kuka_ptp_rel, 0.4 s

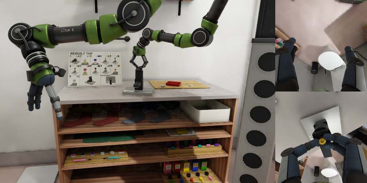R joints -1 16 84 9 -61 165, 635 -195 172, 0 0 -100, -97 -24 0, 9, tips 0 -13 130, 12 14 131, -12 12 131. L joints 41 32 52 -27 -114 -45, 442 593 129, 0 0 -100, -100 0 0, 126, tips 0 75 145, 12 -74 147, -12 -74 147. Torso joints 782. Base. Camera -142 906 344, 56 -79 -24, -81 -58 1

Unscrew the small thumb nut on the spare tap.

R: PTP_REL {A1 1.47, A2 0.82, A3 -1.14, A4 8.66, A5 -2.79, A6 -14.09}
R: GRIP(0.0)
R: SET_thumb({thumb_x 0.0, thumb_y 10.7, thumb_z -9.1})
R: SET_index({index_x 0.0, index_y -8.2, index_z -5.7})
R: SET_middle({middle_x 0.0, middle_y -8.0, middle_z -5.7})
L: PTP_REL {A1 -0.03, A2 0.08, A3 -0.15, A4 0.01, A5 0.03, A6 0.06}
